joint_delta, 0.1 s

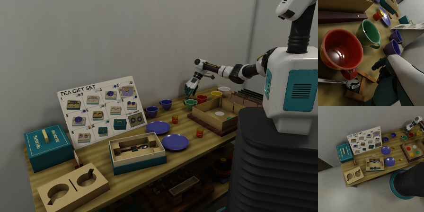R joints 34 55 52 83 -88 -102, 448 -587 37, 23 -9 -97, 37 93 0, 57, tips 15 -3 124, 15 96 125, 6 43 74, -10 40 66, -22 39 59. Torso joints 322. Base. Camera 289 892 673, 23 -87 -43, -97 -25 -3

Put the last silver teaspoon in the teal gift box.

R513494482489494486501t500499500i500500500m500500500r500500500l500500500 B500500500
